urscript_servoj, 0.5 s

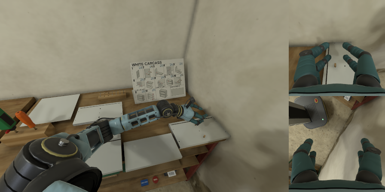R joints 109 70 -92 133 -75 97 -102, 346 -228 191, 0 0 -100, 97 -24 0, 112, tips 19 -66 131, 19 66 131, -19 66 131, -19 -66 131. L joints 35 32 -41 97 -124 34 -100, 622 48 118, 67 -66 -34, -70 -71 0, 31, tips 19 21 131, 19 -26 132, -19 -23 131, -19 25 132. Torso joints 681. Base. Head 37 38. Camera 123 51 555, 63 47 -61, 60 -80 0
servoj([1.8939, 1.2266, -1.5994, 2.3185, -1.3051, 1.6940, -1.7884]) # right
rq_move(0) # right
set_thumb([0.019, -0.066, 0.131]) # right
set_index([0.019, 0.066, 0.131]) # right
set_middle([-0.019, 0.066, 0.131]) # right
set_ring([-0.019, -0.066, 0.131]) # right
servoj([0.6131, 0.5662, -0.7161, 1.6904, -2.1610, 0.5855, -1.7457]) # left
rq_move(185) # left
set_thumb([0.019, 0.021, 0.131]) # left
set_index([0.019, -0.026, 0.132]) # left
set_middle([-0.019, -0.023, 0.131]) # left
set_ring([-0.019, 0.025, 0.132]) # left
set_torso([0.681])
set_base([0.000, 0.000, 0.0000])
set_head([0.6380, 0.6583])

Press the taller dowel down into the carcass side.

set_index([0.019, 0.067, 0.131]) # right
set_middle([-0.019, 0.067, 0.131]) # right
set_ring([-0.019, -0.067, 0.131]) # right
servoj([0.7071, 0.5347, -0.7565, 1.6592, -2.2010, 0.7800, -1.6757]) # left
rq_move(223) # left
set_thumb([0.019, 0.017, 0.131]) # left
set_index([0.019, -0.017, 0.132]) # left
set_middle([-0.019, -0.017, 0.131]) # left
set_ring([-0.019, 0.017, 0.131]) # left
set_base([0.000, 0.000, -0.0001])
